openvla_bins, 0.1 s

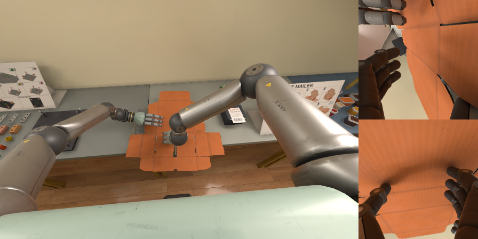R -27 108 769, -11 16 98, -99 -1 -11, 93, tips 0 -57 144, 23 54 146, 0 54 147, -23 54 146. L -127 16 804, 93 19 33, -35 11 93, 61, tips 0 41 145, 23 -38 147, 0 -38 147, -23 -38 147. Base. Head -5 54. Camera 713, 0 -58 -81

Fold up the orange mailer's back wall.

128 128 128 128 128 128 183 128 128 128 128 128 128 128 128 128 128 128 128 128 130 124 130 129 129 93 128 128 128 128 128 128 128 128 128 128 128 128 128 128 128 128 128
